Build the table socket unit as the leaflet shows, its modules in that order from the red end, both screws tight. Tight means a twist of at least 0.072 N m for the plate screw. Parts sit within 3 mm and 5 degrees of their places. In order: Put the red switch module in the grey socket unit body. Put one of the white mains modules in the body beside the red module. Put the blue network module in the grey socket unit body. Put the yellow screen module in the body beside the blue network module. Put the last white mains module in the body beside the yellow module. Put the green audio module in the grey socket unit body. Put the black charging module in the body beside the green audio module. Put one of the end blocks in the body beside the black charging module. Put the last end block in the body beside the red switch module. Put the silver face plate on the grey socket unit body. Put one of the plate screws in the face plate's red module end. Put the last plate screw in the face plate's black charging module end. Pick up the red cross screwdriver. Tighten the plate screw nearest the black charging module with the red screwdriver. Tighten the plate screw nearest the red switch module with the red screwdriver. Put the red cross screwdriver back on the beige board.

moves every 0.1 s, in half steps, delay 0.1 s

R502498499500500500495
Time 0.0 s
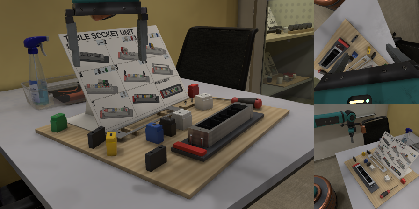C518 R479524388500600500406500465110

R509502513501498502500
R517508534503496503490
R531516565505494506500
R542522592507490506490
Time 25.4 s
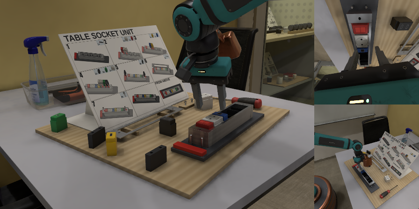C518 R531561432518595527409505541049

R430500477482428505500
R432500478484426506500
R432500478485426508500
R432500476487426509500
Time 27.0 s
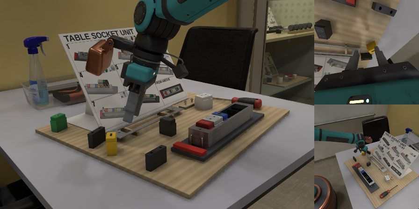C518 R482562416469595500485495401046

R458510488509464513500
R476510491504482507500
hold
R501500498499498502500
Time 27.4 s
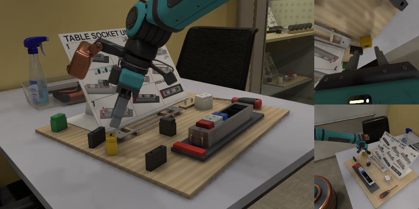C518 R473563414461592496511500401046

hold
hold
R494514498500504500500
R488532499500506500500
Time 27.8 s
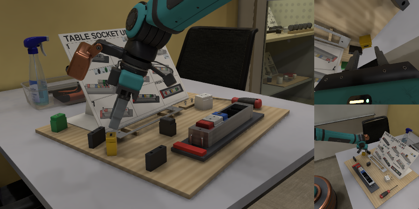C518 R473564414461592495512500401046

R488544499
R494540498
R500524500
hold
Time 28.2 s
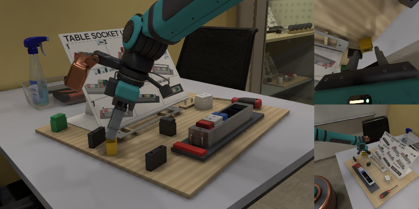C518 R471570414461592496509500400046

hold
R502498499500502500460
R502498499500502500460
R502498499500500500464
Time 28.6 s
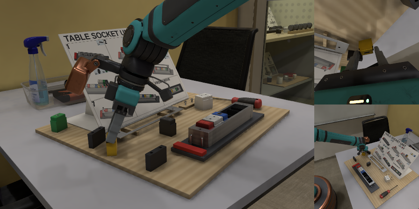C518 R471572414461592496509500400036

hold
hold
hold
R502472499
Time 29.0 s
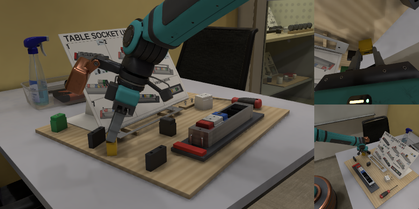C518 R471572414461592496509500400034

R502446499500502500500
R508412500500506500500
R517398505501516498500
R540412514500534494500
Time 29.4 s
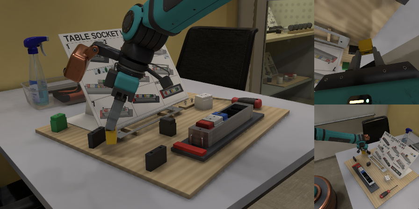C518 R471562414461592497507500400034

R558440523498554491500
R573472528498568491500
R577488529500572494500
R579496530502572494500
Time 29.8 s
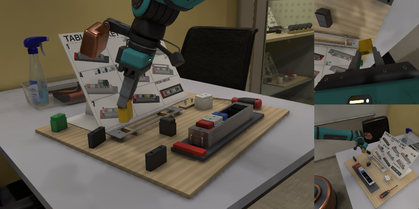C518 R481553418466594508474499404034

R579498530501572496500
R579498530503574497500
R579498528502574499500
R579498528502574499500
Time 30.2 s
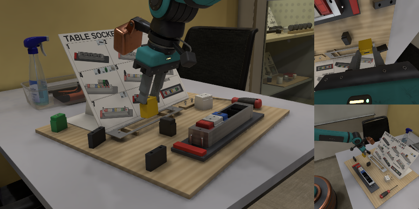C518 R493553423473594520439499421034

R580498526500574500500
R580498526500574500500
R580498526500574500500
R582500526500574500500
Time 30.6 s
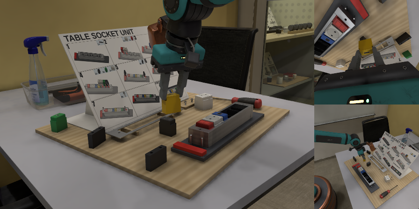C518 R509552428486594530408499461034

R581500524501572498500
R581500522501572498500
R581498522499574496500
R581498522501574496500
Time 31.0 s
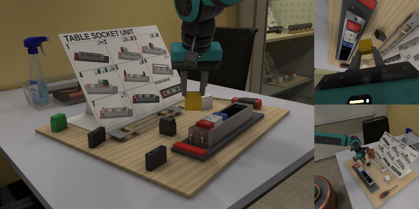C518 R523552433500594533400499505034

R581498522504574495500
R581500522508572494500
R575504520508566494500
R554520514508548494500
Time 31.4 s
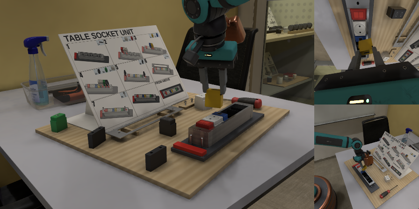C518 R537552437517593532412500548034

R533534508506530495500
R514530502
hold
hold
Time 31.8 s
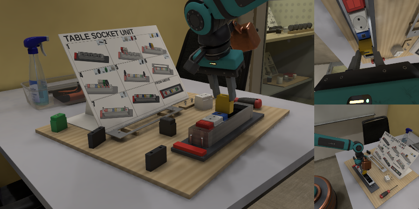C518 R543557439525592531422500563034

hold
R501506498
R499514498
R499520498
R501518498
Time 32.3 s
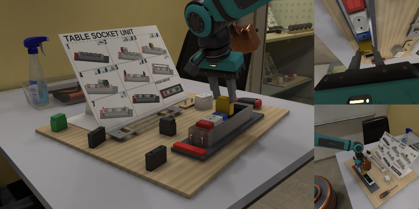C518 R543559439525592531422500563034

R501512498
hold
hold
hold
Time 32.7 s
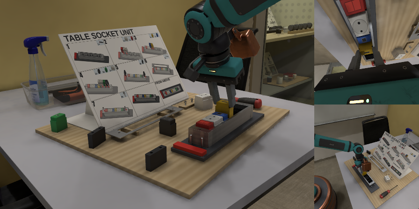C518 R543561439525592531422500563034

R500512500
R500526500
R502536499
R502534499499500502514
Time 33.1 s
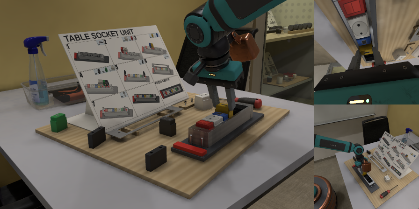C518 R543564439525592531422500563034

R501520498500500500511
hold
R501500498500500500500
hold
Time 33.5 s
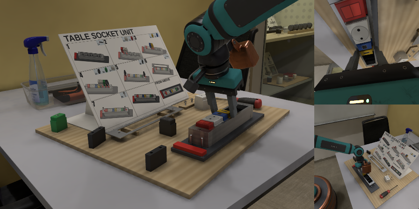C518 R543568439525592531422500563045

hold
R501480498
R501460504500502500500
R497452532500506500500
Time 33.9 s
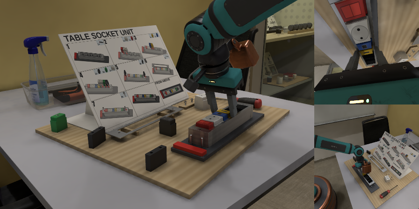C518 R543567439525592530423500563045

R490462568502510499505
R484482595501514498500
R482492609501516498500
R484496612502518499497
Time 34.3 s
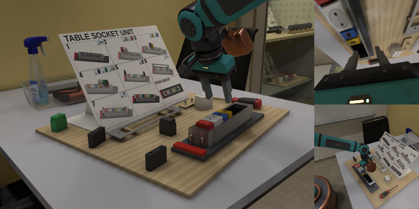C518 R541561448527592529426500567050

R483498614503518497500
R483500614503518497500
R481500613503516497500
R484500610505516497500
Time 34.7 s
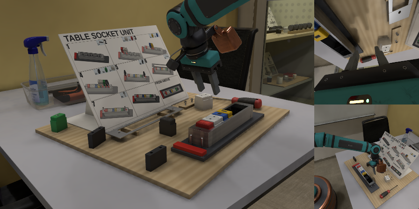C518 R537561471532591526435501576047

R485500602505514497500
R493506579502512499500
R501512554
R505510524
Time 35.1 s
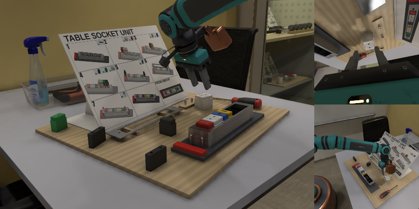C518 R535562488535590525441501581047

R504502507502500499500
hold
hold
hold
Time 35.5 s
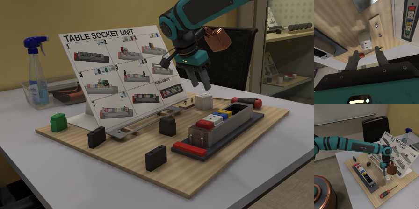C518 R535563491536590525442500581047

R507516504
R512532508500498500500
R512544510
R508542507
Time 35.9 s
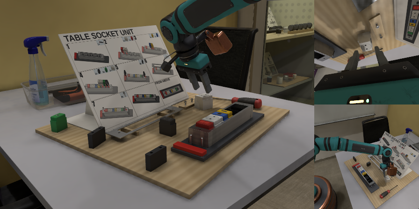C518 R536567492536590525441500581047

R504526501
R502512499
hold
R501498498500500500460
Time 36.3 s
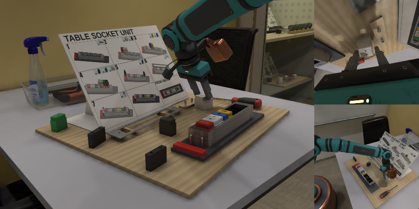C518 R537572492536590526441500581047

R501498498500500500460
R501498498500500500465
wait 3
R502472499
R502446499
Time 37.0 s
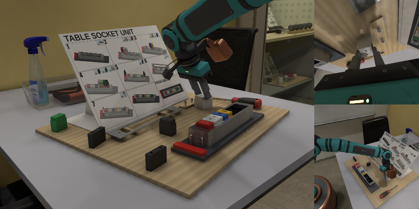C518 R537572492536590526441500581034

R502410492501498502500
R506398481500496500500
R514412446500492500500
R522440413500488500500
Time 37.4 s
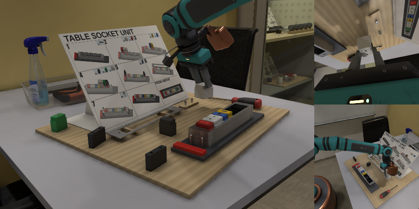C518 R537562492535590526441500580034

R528470385500484500500
R529486373500482500500
R530496371500480500500
R530498371500480500500
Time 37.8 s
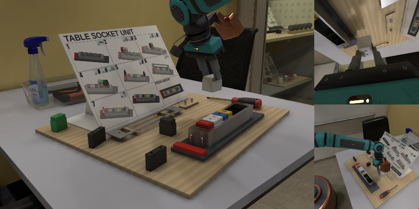C518 R541552477533590529434500576034

R531500374498482499500
R528504383498484499500
R521520416498488499500
R512534453
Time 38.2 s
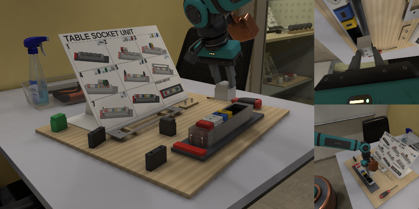C518 R547553452529590533425500566034

R503532482
hold
hold
R501496498
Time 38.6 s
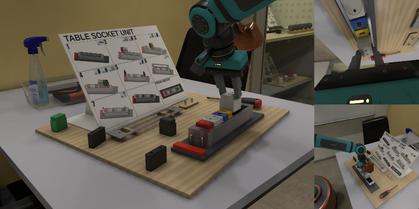C518 R548558446529590533423501564034

hold
hold
R502504499
R502510499502498501500
R502516499
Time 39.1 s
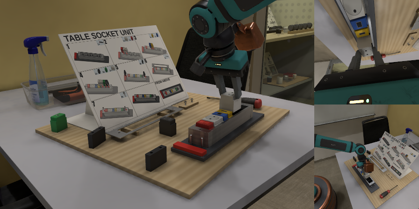C518 R548558446529590533423501564034

R502516499
R502512499
hold
hold
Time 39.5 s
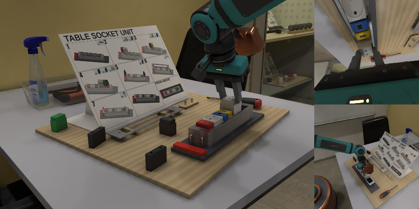C518 R548561446528590534423500563034

hold
R501510498
R501524498
R501536498
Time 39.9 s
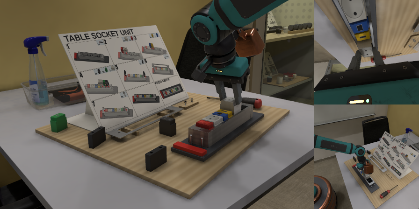C518 R548563446528590534423500564034

R501534498500500500515
R501524498500500500511
hold
hold
